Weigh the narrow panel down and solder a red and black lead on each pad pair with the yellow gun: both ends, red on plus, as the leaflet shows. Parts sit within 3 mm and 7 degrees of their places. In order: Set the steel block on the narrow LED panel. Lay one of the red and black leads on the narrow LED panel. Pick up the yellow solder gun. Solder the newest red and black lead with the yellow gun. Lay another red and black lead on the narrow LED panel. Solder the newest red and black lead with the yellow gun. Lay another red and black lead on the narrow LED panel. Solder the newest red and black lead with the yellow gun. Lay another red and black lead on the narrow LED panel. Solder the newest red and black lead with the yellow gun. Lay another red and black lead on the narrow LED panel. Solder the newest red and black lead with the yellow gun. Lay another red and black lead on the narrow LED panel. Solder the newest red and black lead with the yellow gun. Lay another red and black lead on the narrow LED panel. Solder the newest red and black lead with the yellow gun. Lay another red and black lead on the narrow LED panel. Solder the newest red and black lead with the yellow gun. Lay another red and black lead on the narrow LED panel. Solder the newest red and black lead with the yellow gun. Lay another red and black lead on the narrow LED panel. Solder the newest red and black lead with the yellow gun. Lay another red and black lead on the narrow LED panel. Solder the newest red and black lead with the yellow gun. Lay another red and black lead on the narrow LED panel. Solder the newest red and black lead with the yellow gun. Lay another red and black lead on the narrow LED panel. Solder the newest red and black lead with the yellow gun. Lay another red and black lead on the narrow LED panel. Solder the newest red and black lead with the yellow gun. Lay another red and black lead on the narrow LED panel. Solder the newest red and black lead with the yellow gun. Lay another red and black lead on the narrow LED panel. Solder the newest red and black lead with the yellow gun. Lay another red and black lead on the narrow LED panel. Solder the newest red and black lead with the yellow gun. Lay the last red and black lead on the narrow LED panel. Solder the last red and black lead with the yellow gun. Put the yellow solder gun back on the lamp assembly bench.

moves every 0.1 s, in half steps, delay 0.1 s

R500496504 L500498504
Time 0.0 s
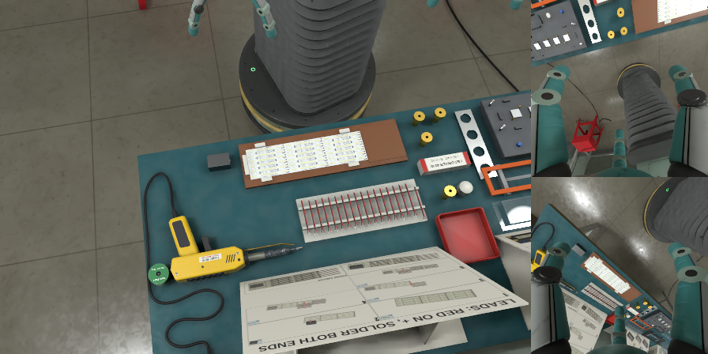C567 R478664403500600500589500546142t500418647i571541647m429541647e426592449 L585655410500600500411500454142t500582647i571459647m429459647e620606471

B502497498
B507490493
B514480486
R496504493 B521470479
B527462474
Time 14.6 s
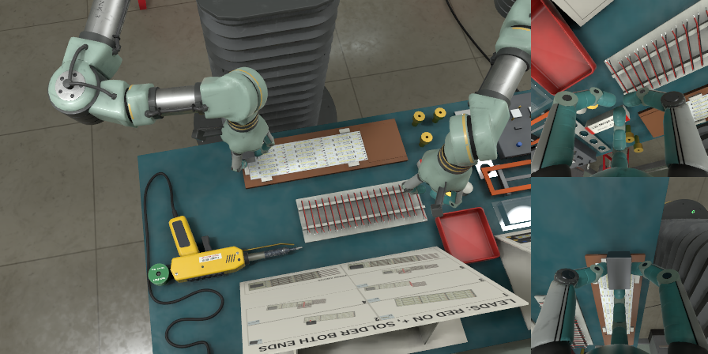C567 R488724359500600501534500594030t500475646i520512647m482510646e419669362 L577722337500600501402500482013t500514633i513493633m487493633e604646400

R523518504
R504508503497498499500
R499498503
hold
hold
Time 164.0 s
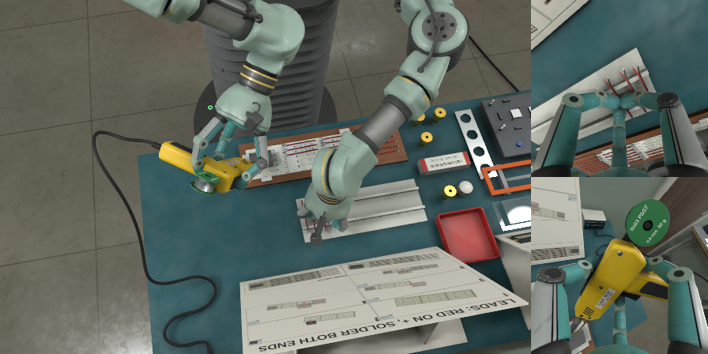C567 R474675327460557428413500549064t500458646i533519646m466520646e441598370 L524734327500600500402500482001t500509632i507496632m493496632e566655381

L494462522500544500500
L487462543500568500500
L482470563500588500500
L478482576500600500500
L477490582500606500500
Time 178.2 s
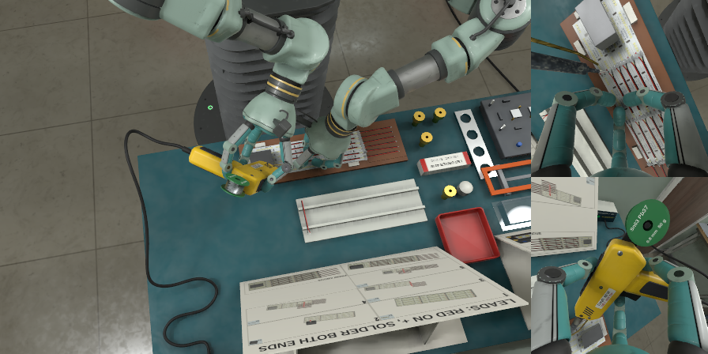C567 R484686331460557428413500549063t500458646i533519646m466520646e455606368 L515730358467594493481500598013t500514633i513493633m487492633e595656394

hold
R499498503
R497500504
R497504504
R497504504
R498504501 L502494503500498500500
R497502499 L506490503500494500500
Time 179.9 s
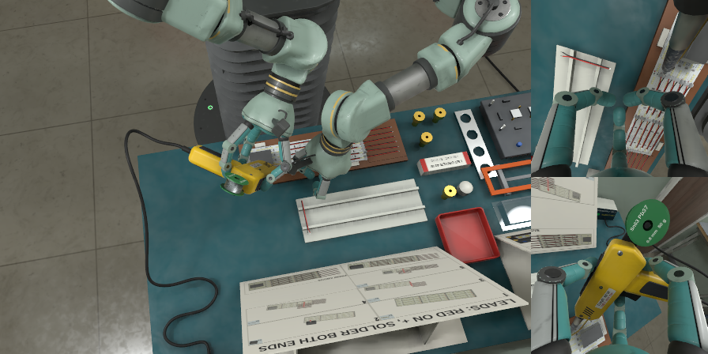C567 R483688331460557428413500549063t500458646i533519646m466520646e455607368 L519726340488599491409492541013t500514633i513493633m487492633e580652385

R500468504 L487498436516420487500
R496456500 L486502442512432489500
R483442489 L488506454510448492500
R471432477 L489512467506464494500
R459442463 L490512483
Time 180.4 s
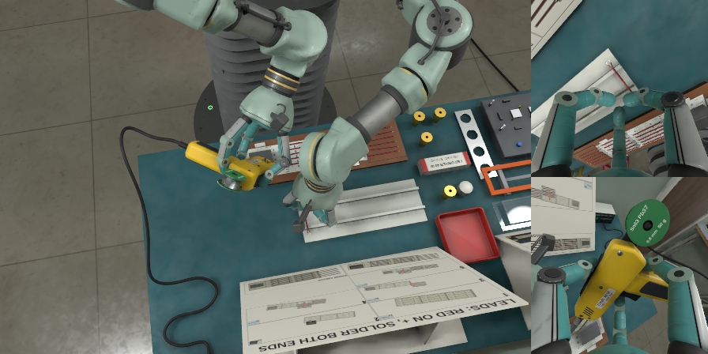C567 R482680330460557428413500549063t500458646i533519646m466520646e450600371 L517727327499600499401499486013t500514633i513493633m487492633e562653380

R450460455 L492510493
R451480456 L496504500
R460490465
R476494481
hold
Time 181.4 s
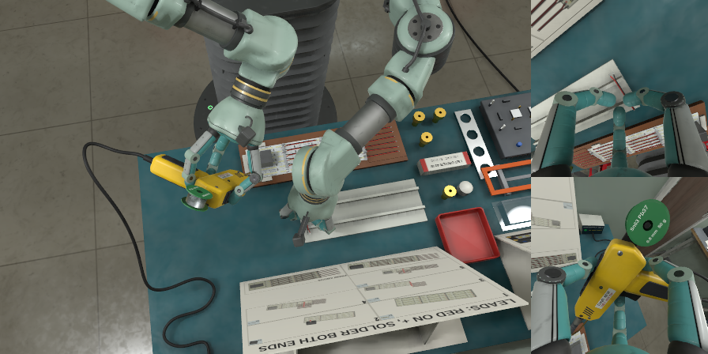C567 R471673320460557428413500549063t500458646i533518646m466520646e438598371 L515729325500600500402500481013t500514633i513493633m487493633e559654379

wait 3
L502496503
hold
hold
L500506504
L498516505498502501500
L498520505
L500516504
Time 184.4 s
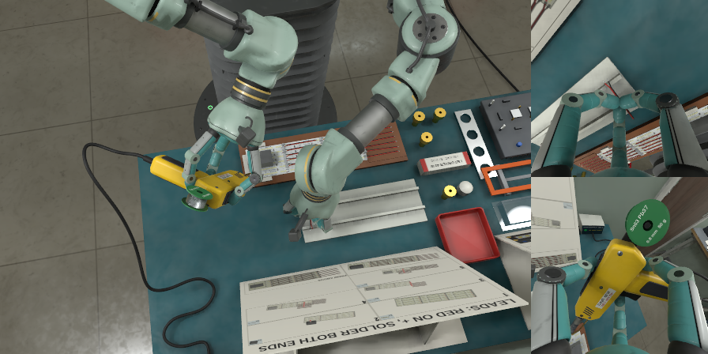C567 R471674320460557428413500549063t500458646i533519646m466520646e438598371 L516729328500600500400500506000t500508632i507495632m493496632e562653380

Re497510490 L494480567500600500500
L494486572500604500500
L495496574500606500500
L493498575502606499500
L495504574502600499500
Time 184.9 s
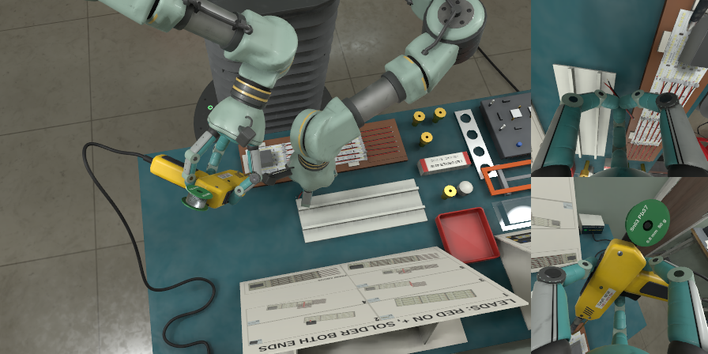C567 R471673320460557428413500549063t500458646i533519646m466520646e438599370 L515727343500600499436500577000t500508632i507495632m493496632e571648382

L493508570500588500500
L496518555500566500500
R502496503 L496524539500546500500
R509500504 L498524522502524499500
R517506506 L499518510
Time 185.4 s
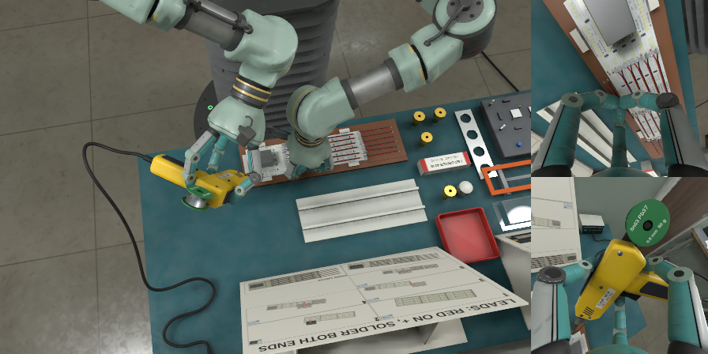C567 R472674320460557428413500549063t500458646i533519646m466520646e438599370 L514731354500600500481500598000t500508632i507495632m493496632e574648383

R527512508 L499514503
R534516508 L501512502
R533516509 L501510502
R525514509 L501506502
R513506507 L499502503t500499499i498502498m502501498
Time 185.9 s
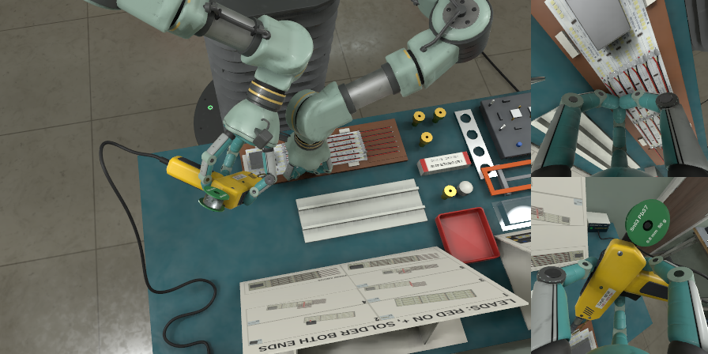C567 R478678322460557428413500549063t500458646i533519646m466520646e445602368 L514734354500600500481500598000t500508632i507495632m493496632e573650383

R505500504 Lt500503500i503499500m498499500
Lt500506500i505498500m495497500
Lt500507501i505497501m494497501
Lt500506501i504498501
Lt500505502
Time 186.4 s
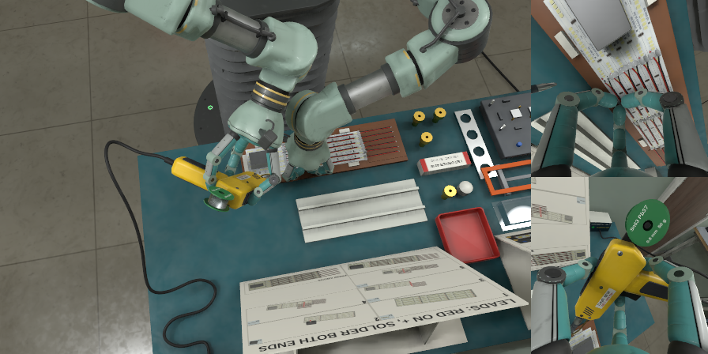C567 R479678322460557428413500549063t500458646i533518646m466520646e446603368 L514735354500600500481500598010t500513631i511493632m488493632e573650383

hold
Lt500504503
L500494504t500504503i502499501
R500496504 L500490504499500503500t500505503m499499501
R504498507 L503486505497500511500i500499500
R509502513 L507484505494500522500
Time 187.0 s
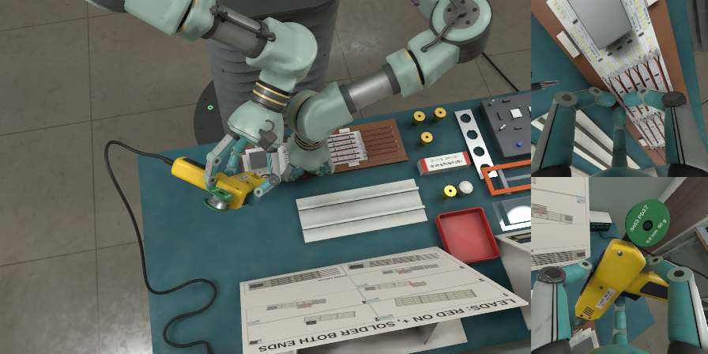C567 R479679322460557428413500549063t500458646i533518646m466520646e446603368 L514733354498600500481500598016t500517634i513493633m487493633e575650383

R518510520 L514484504493500533500t500499500i499500500
R523516526 L515484503491500542500t500497499
R524522528 L515486503493500541500
R522524524 L511488503493500533500t500498499
R514522517 L505490502495500521500m500500499
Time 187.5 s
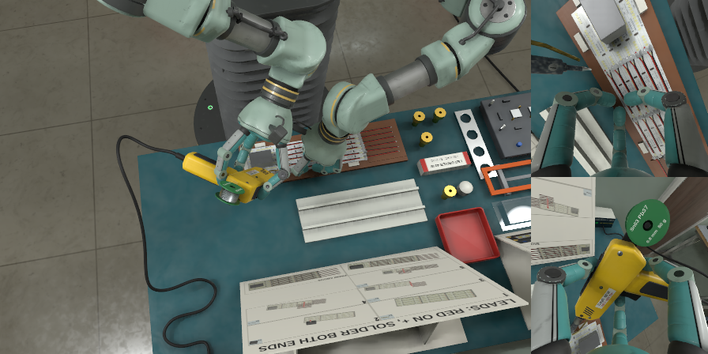C567 R484683327460557428413500549063t500458646i533518646m466520646e452605368 L516730355471595494481500598014t500515633i512492633m487493633e592656392

R506518510 L501494502497500511500
hold
hold
hold
hold
hold
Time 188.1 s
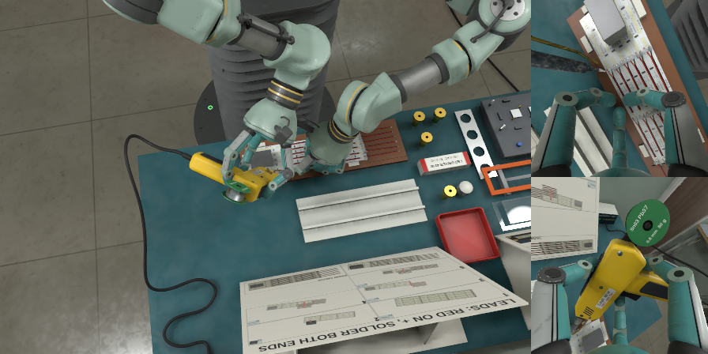C567 R485686327460557428413500549063t500458646i533518646m466520646e454607367 L516730354466594493481500598013t500515633i512492633m487493632e595658394

Rt501529491m516490495
L497498502
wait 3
R499498503
R499502503
R499504503
R499506503
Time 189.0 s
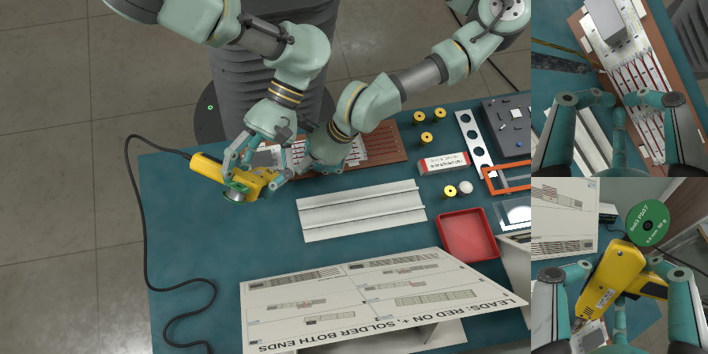C567 R485686327460557428413500549063t500458646i533518646m466520646e454608367 L516730354466594493481500598013t500515633i512492633m487493632e594658394

R498504501
R497502502
R497494504 L499498503
R498486505
R499486510
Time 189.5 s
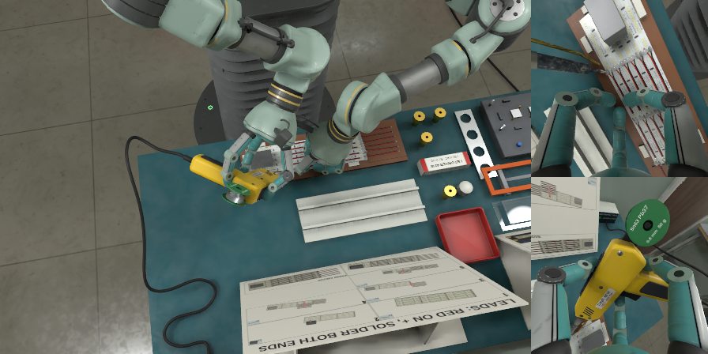C567 R485687327460557428413500549063t500458646i533518646m466520646e454608367 L516730354466594493481500598013t500515633i512492633m487493632e594658394

R498492513
R498500513
R499502507
R497504502
R497504499
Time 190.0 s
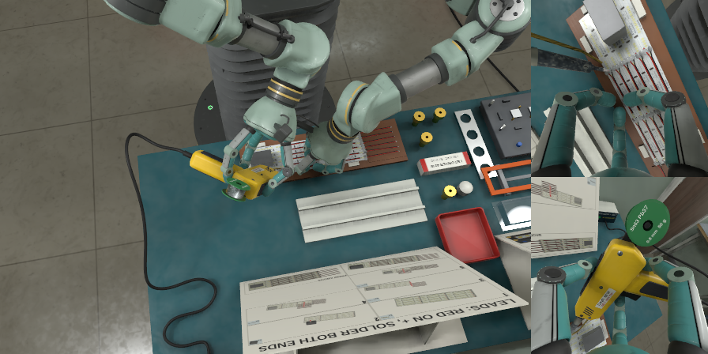C567 R485687329460557428413500549063t500458646i533518646m466520646e455608367 L516730354466594493481500598013t500515633i512492633m487493632e594658394

R498494501
R499484503
R494474497
R487474489
R489480488
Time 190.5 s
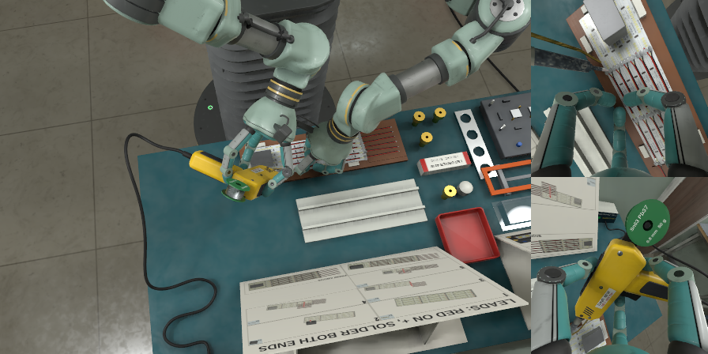C567 R484685328460557428413500549063t500458646i533518646m466520646e453606367 L516730354466594493481500598013t500515633i512492633m487493632e594658394

R493488495
hold
hold
hold
R499490503 L502490503t500508500i508496500m493496501
R499484503 L505480504t500516501i514492499m486492500
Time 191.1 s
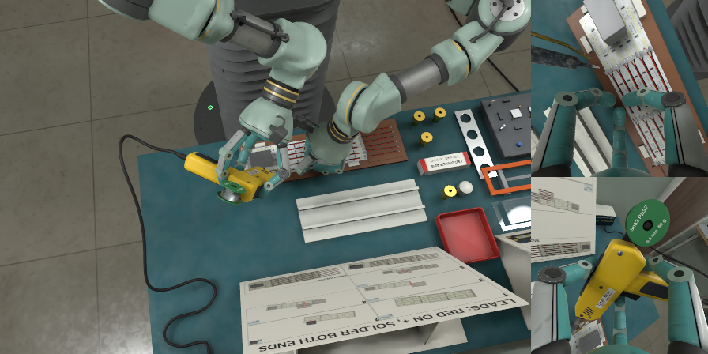C567 R483684327460557428413500549063t500458646i533518646m466520646e452606368 L516730354466594493481500598014t500515633i512492633m487493632e594658394

R499474503 L513460507
R496466500502502499500 L517442511i508495500m492495500
R484458491505508493500 L520428516
R470460475510514485500 L518422524t500501499
R453478453517522477500 L516418532t500500499i501500500
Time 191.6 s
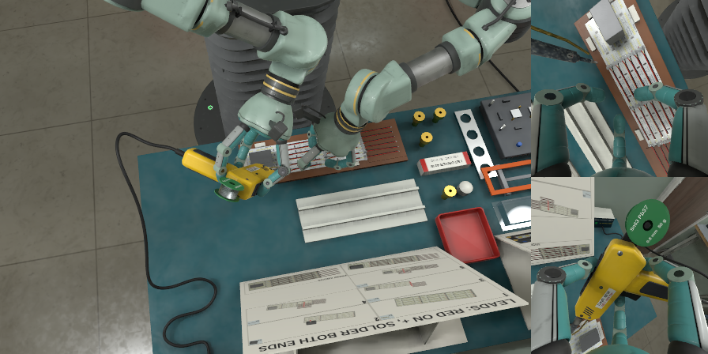C567 R482678325459559431414501551063t500458646i533518646m466520646e446602369 L520720356466594493481501598045t500531634i526485632m474485633e599650397

R437502432524530469500 L511420537
R425532423530536463500 L508426539
R421554423533540457500 L506434536
R426574433534542454500 L503450530
R434584443534544454500 L503466521
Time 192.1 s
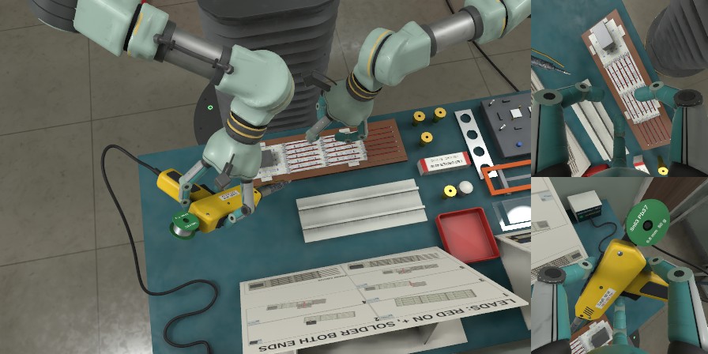C567 R467684310464582456432509573063t500458646i533518646m466520646e425615363 L522703364466594493481501598045t500531633i526485632m474485633e605640401

R444596456534544454500 L501482513
R453602464534544454500
R467610473531542458500
R478612480529538461500
R488608491522528470500
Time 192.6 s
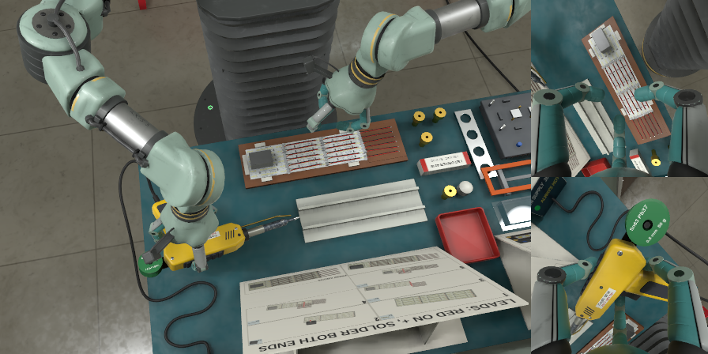C567 R457708302488599490464505593063t500458646i534518646m466520646e417638359 L523700366466594493481501598045t500531633i526485632m474485633e605639402

R492598502515520478500
R498574508508512486500
R499552507
R500530504
R500518504
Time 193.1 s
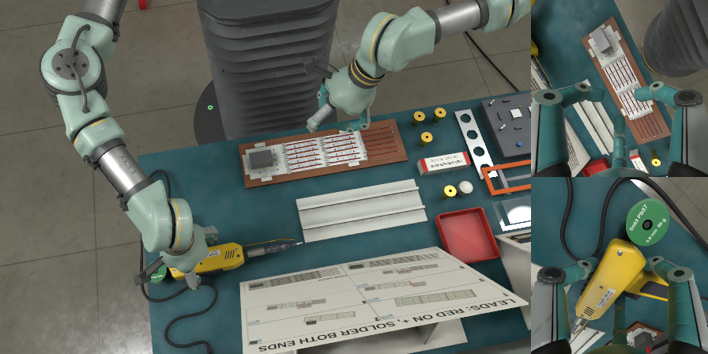C567 R455728301501600500477500597063t500458646i534518646m466520646e417651359 L523700366466594493481500598045t500531633i526485632m474485633e605639402

R500510504
R502506503
R502506503
R500504504
hold
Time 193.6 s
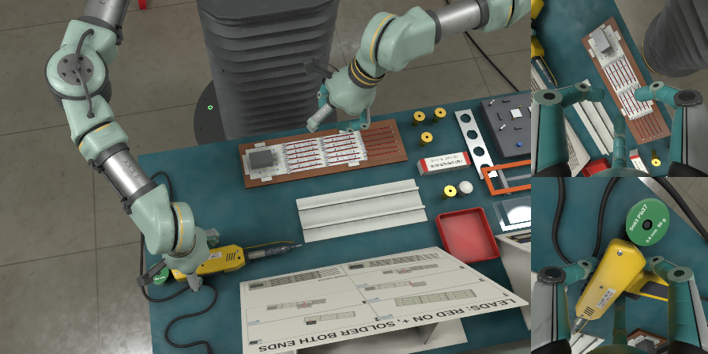C567 R456731301501600500477500597063t500458646i534518646m466520646e418653359 L523700366466594493481500598045t500531633i526485632m474485633e605639402

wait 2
R499498503t501515497i483487494m508494498
Rt500500499i499500500m501500500
Rt500499500i501500500m499501500
Rt500498500i502501500m498501500
Rt500497500i502501500m500502500
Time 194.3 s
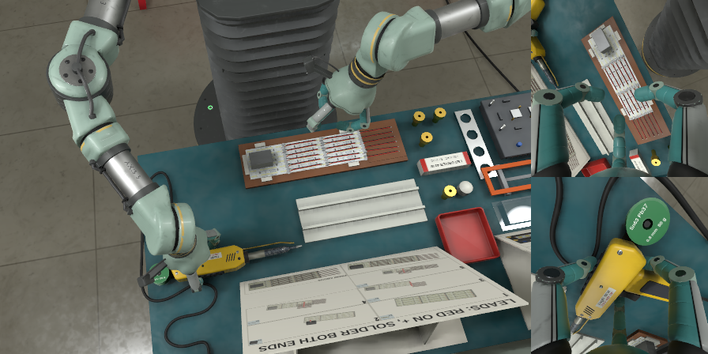C567 R456732302501600500477500597070t500456646i536520647m462521646e418653359 L523700366466594493481500598045t500531633i526485632m474485633e605639402

Rt500493500i508505500m497504500
Rt500491500i512507500m494506500
Rt500494501i512508500m494506500
Ri505504500m496505500
Ri500501500m498502500
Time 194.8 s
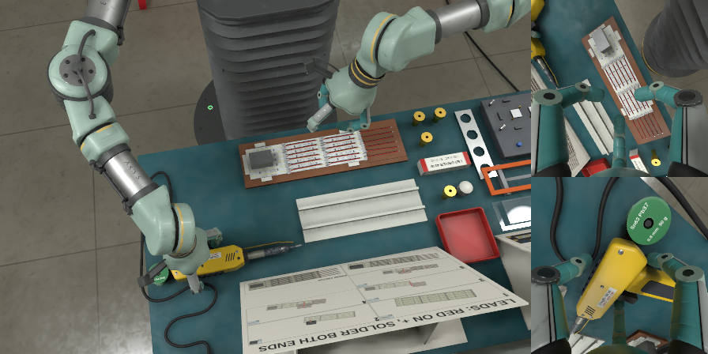C567 R456732301501600500477500597092t500447647i548527647m454527647e418654359 L523700366466594493481500598045t500531633i526485632m474485633e605639402

R500490504i497499500m500499500
R500474504m501498500
R500450504m502498500
R499426507
R498410517
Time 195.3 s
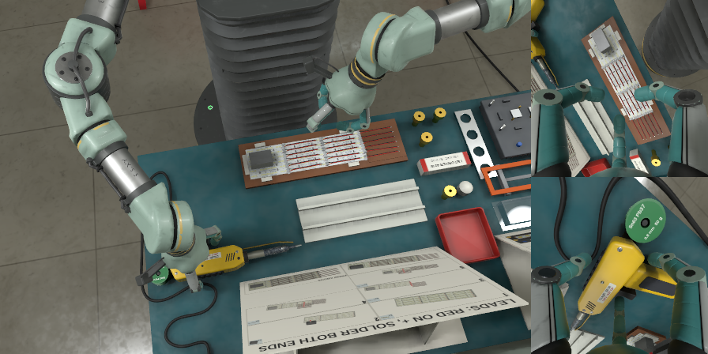C567 R456727302501600500477500597091t500447647i546527647m454527647e416649359 L523700366466594493481500598045t500531633i526485632m474485633e605639402

R495406532
R493418541
R492438539
R494462526
R497482515
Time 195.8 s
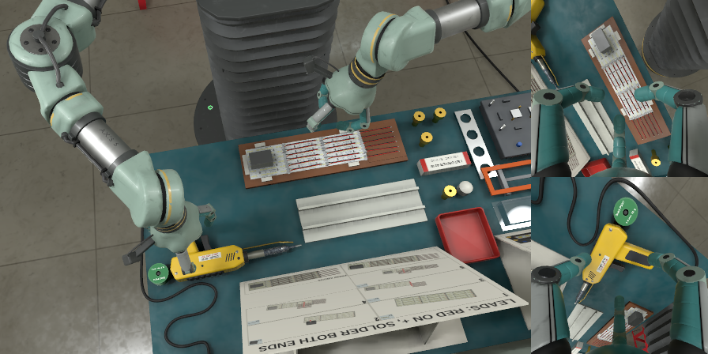C567 R454709308501600499477501597090t500447647i546527647m454526647e408638362 L523700366466594493481500598045t500531633i526485632m474485633e605639402

R499492507
hold
hold
hold
hold
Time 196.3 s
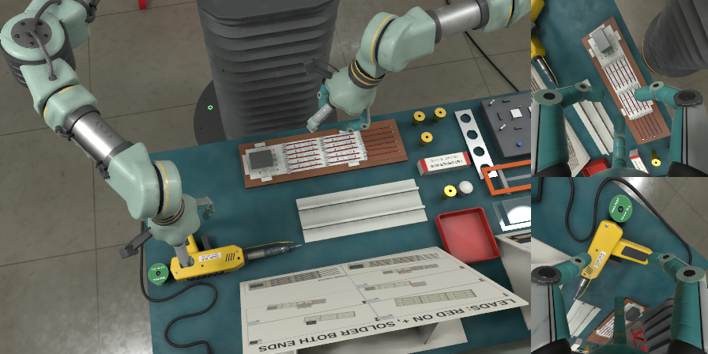C567 R454708309501600500477500597090t500447647i546527647m454526647e407638362 L523700366466594493481500598045t500531633i526485632m474485633e605639402

hold
hold
hold
hold
hold
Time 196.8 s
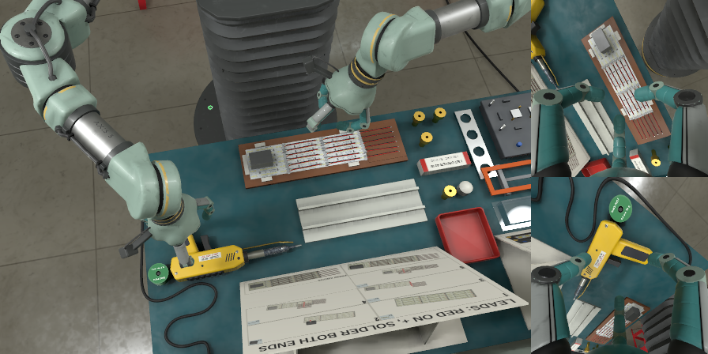C567 R454708309501600500477500597090t500447647i546527647m454526647e407638362 L523700366466594493481500598045t500531633i526485632m474485633e605639402

done
